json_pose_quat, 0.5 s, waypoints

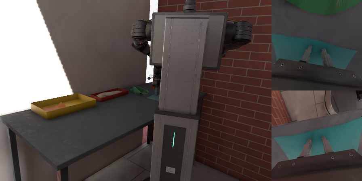R 479 16 14, 1 4 -100, -94 35 0, 35. L 555 219 14, -1 -3 -100, 94 -35 0, 34. Base. Camera -1043 -47 448, 93 27 -25, 29 -96 4
{"right": {"position": [0.479, 0.016, 0.014], "rotation": [0.016, -0.570, 0.822, 0.011], "gripper": 0.035}, "left": {"position": [0.555, 0.219, 0.014], "rotation": [0.010, 0.822, 0.569, -0.012], "gripper": 0.034}, "base": [0.000, 0.000, 0.000]}

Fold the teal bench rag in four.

{"right": {"position": [0.479, 0.016, 0.011], "rotation": [0.015, -0.570, 0.822, 0.012], "gripper": 0.025}, "left": {"position": [0.555, 0.218, 0.011], "gripper": 0.025}}
